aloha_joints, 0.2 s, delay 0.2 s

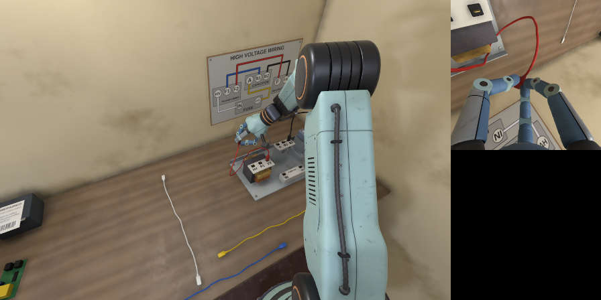R joints 37 36 93 55 54 -119, 529 -223 173, 44 42 -79, 57 55 61, 4, tips 0 -20 145, 3 2 146, -7 2 147. Torso joints 289. Base. Head -33 45. Camera 39 165 742, 59 -39 -71, -55 -83 0
[0.652, 0.634, 1.624, 0.965, 0.936, -2.071, 0.03, 0.000, -0.020, 0.145, 0.003, 0.002, 0.146, -0.007, 0.002, 0.147, 0.289, 0.000, 0.000, 0.000, -0.584, 0.789]

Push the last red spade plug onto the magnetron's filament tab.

[0.749, 0.612, 1.676, 1.083, 0.945, -1.946, 0.24, 0.000, 0.005, 0.130, -0.031, -0.017, 0.112, 0.031, -0.018, 0.112, 0.289, 0.000, 0.000, 0.000, -0.582, 0.789]
